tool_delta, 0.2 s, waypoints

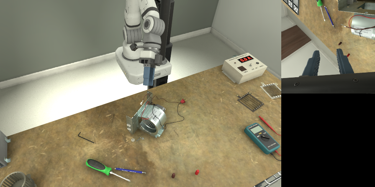R 28 553 563, -10 72 -68, 43 65 63, 34. Camera 863, 0 74 67, 100 1 0

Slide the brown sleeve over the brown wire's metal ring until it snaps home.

R456519581510507410500
